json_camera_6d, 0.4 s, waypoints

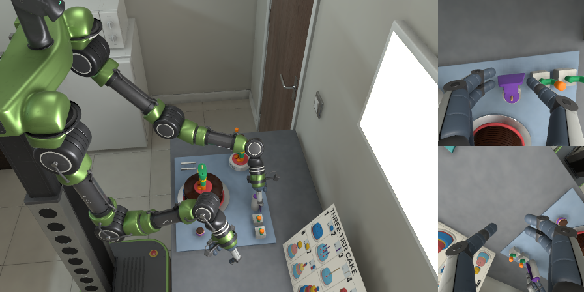R 18 373 1300, 1 69 73, -78 -45 43, 45, tips 0 -32 146, 12 31 146, -12 31 146. L 177 207 1575, 21 66 72, -11 75 -65, 52, tips 0 35 146, 12 -33 147, -12 -34 147. Base. Camera 1370, 0 -69 -72
{"right": {"position": [0.018, 0.373, 1.300], "rotation": [-0.622, 0.573, -0.533, -0.783, -0.450, 0.430], "gripper": 0.045, "thumb": [0.000, -0.032, 0.146], "index": [0.012, 0.031, 0.146], "middle": [-0.012, 0.031, 0.146]}, "left": {"position": [0.177, 0.207, 1.575], "rotation": [0.971, -0.059, -0.230, -0.109, 0.748, -0.655], "gripper": 0.052, "thumb": [0.000, 0.035, 0.146], "index": [0.012, -0.033, 0.147], "middle": [-0.012, -0.034, 0.147]}, "base": [0.000, 0.000, 0.000]}

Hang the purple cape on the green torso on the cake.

{"right": {"position": [0.018, 0.373, 1.300], "rotation": [-0.622, 0.573, -0.533, -0.783, -0.450, 0.430], "gripper": 0.045, "thumb": [0.000, -0.032, 0.146], "index": [0.012, 0.031, 0.146], "middle": [-0.012, 0.031, 0.146]}, "left": {"position": [0.177, 0.207, 1.574], "rotation": [0.970, -0.054, -0.237, -0.118, 0.749, -0.652], "gripper": 0.048, "thumb": [0.000, 0.032, 0.147], "index": [0.012, -0.034, 0.147], "middle": [-0.012, -0.031, 0.148]}, "base": [0.000, 0.000, 0.001]}
